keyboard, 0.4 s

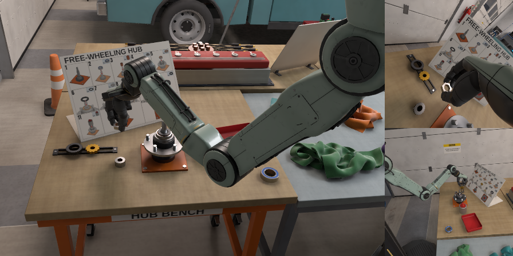R -196 653 972, 0 100 0, -55 0 84, 22, tips 20 33 148, 31 75 150, 8 73 149, -14 51 68. Camera 774, 4 56 83, 100 -7 0

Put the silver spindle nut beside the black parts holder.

> a29 f37 w4 e15 x15 thumb -1 1 0
